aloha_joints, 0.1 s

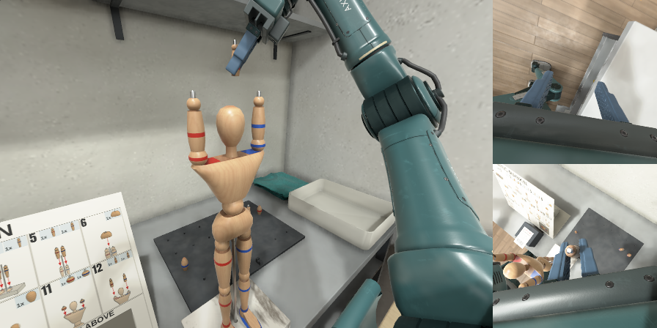R joints 137 49 -80 62 -64 111 -15, 445 -319 505, 40 40 -82, 72 -69 1, 15. L joints 126 4 99 126 -115 -61 -25, 182 511 101, 1 0 -100, 99 10 1, 66. Torso joints 294. Base. Head -40 20. Camera 101 -60 463, 72 -60 -34, -64 -77 0
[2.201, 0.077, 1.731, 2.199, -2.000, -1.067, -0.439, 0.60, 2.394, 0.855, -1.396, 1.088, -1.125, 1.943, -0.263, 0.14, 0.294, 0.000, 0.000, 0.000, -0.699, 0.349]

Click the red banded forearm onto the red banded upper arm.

[2.201, 0.077, 1.732, 2.198, -2.000, -1.066, -0.438, 0.60, 2.436, 0.907, -1.397, 1.240, -0.963, 1.949, -0.211, 0.00, 0.294, 0.000, 0.000, 0.000, -0.699, 0.350]
